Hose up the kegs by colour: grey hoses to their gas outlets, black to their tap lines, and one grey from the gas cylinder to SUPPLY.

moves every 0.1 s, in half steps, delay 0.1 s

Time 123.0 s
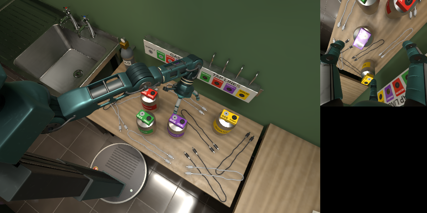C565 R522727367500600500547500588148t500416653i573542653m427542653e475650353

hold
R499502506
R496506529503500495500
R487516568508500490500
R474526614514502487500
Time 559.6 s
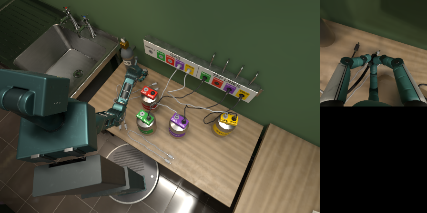C565 R463781446542583538566501425010t500484652i506504647m485509651e427748350

R521386483513514544500t500527483i479488483m532481475
R517388474511510543500t500528482i478488482m532481474
R517392462506508540500i478487481m533480473
R518398447502506540500t500529481i477487480m534480472
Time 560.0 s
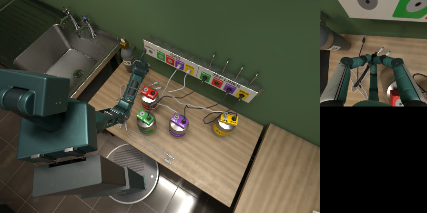C565 R467755441515589542553529420010t500484652i506504647m485509651e438743354

R522414430496506542500i476487479m535479470
R530432416488506543500t500530480
R539462404479508545500t500531479i475486477m536479468
R545488399471512547500
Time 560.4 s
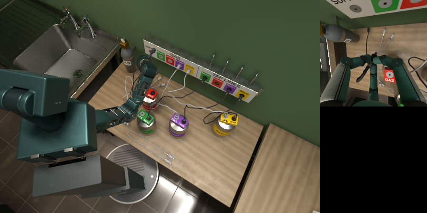C565 R471742427494592538541537417010t500484652i506504647m485509651e447739353

R545510401467514550500t500532478i474485476m537478467
R543522410469514547500t500533477i473485474m538478465
R535528423474512540500
R526530439480510531500t500534476i472484473m539477463
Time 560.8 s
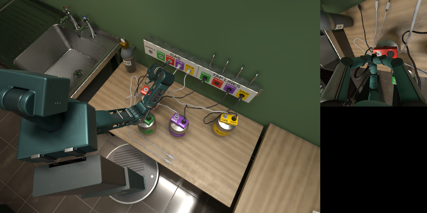C565 R479744407466592520521529407010t500485652i506503647m485509651e459735348

R514528460486506521500t500534475i472484473m539476462
R507526476493504514500t500533476i479488481m540476460
R502520489t500525481i497498501m530482470
R502514498498500500500t500526481i503502509m531482469
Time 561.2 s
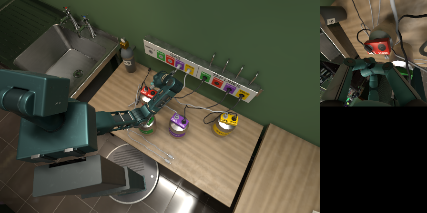C565 R482749399453587515513523404006t500495646i480489624m495503646e462735344

R500506500t500493506i525515527m494503507
R500502500t500496505i522513524
Rt500501503m497502505
Rt500505501m502499501 B500500500
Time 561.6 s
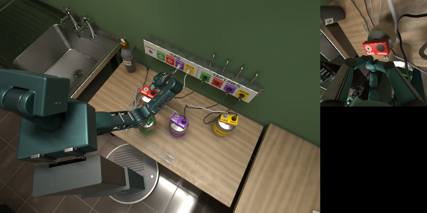C565 R482751399454587514514523404006t500490653i490494642m490506652e462735343

Rm505497499
Rm506496499
Rt500504498i515509509m505497499
R489498515t500498497i520511508m499500498
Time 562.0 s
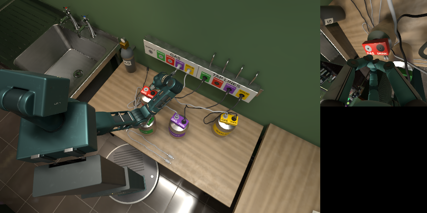C565 R482750399454587514514523404005t500489655i491495644m490506655e462735343

R474494532t500493497i525514508m494503497
R452492553t500488498i528516509m490506498
R437490570t500485499i522513504m487508499
R425496581t500487500i515509501m488507500
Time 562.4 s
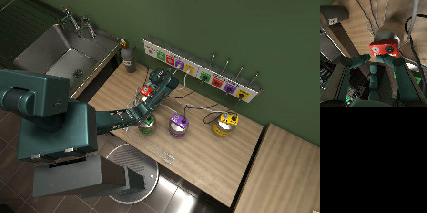C565 R475749406454587514514523404023t500479653i516509652m483510652e459736346

R419504584500504502500
R421524582501508504500
R426544578503512505500
R438568568503514504500
